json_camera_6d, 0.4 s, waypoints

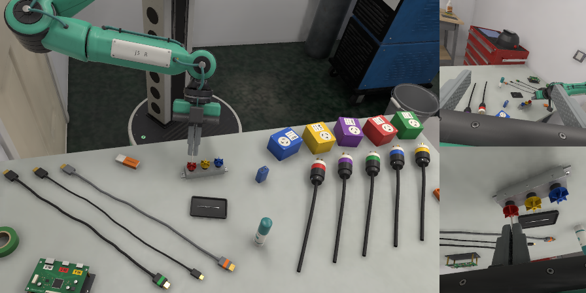R -66 9 868, -11 97 24, 99 9 8, 2. L 445 -474 856, -43 70 -57, -87 -48 7, 110. Camera 745, 11 -65 -75
{"right": {"position": [-0.066, 0.009, 0.868], "rotation": [-0.052, -0.246, 0.968, 0.993, 0.089, 0.076], "gripper": 0.002}, "left": {"position": [0.445, -0.474, 0.856], "rotation": [0.230, -0.531, -0.816, -0.873, -0.482, 0.068], "gripper": 0.110}}

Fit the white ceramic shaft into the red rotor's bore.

{"right": {"position": [-0.067, 0.015, 0.875], "rotation": [-0.052, -0.246, 0.968, 0.993, 0.088, 0.076], "gripper": 0.000}, "left": {"position": [0.445, -0.474, 0.856], "rotation": [0.230, -0.532, -0.815, -0.874, -0.482, 0.068], "gripper": 0.110}}
